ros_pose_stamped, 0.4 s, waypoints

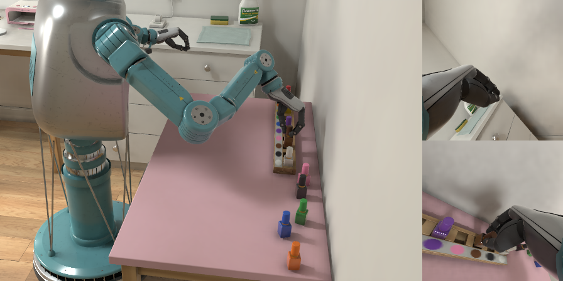R 574 -392 839, 0 -6 -100, 67 -74 5, 10, tips 15 32 125, 21 58 125, 3 56 125. L 476 337 854, 71 1 -71, -71 -1 -71, 0, tips 14 -43 124, 21 -53 125, 4 -49 125. Base. Camera -112 -1529 1560, 31 81 -51, 94 -34 3
right_pose: {position: {x: 0.5744, y: -0.3917, z: 0.8393}, orientation: {x: 0.932, y: 0.361, z: -0.011, w: 0.030}}
right_gripper: {position: 0.0097}
right_thumb: {thumb_x: 0.0154, thumb_y: 0.0321, thumb_z: 0.1246}
right_index: {index_x: 0.0214, index_y: 0.0581, index_z: 0.1253}
right_middle: {middle_x: 0.0034, middle_y: 0.0556, middle_z: 0.1251}
left_pose: {position: {x: 0.4759, y: 0.3372, z: 0.8540}, orientation: {x: -0.658, y: 0.648, z: -0.270, w: 0.272}}
left_gripper: {position: 0.0000}
left_thumb: {thumb_x: 0.0141, thumb_y: -0.0429, thumb_z: 0.1236}
left_index: {index_x: 0.0211, index_y: -0.0527, index_z: 0.1250}
left_middle: {middle_x: 0.0040, middle_y: -0.0494, middle_z: 0.1249}
base: {forward: 0.0000, left: 0.0000, turn_left: 0.000}

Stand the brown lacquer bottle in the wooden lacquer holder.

right_pose: {position: {x: 0.5734, y: -0.3914, z: 0.8361}, orientation: {x: 0.932, y: 0.361, z: -0.011, w: 0.030}}
right_gripper: {position: 0.0000}
right_thumb: {thumb_x: 0.0155, thumb_y: 0.0434, thumb_z: 0.1215}
right_index: {index_x: 0.0208, index_y: 0.0519, index_z: 0.1232}
right_middle: {middle_x: 0.0039, middle_y: 0.0507, middle_z: 0.1230}
left_thumb: {thumb_x: 0.0132, thumb_y: -0.0451, thumb_z: 0.1227}
left_index: {index_x: 0.0206, index_y: -0.0509, index_z: 0.1243}
left_middle: {middle_x: 0.0042, middle_y: -0.0488, middle_z: 0.1252}
base: {forward: -0.0001, left: -0.0001, turn_left: 0.000}
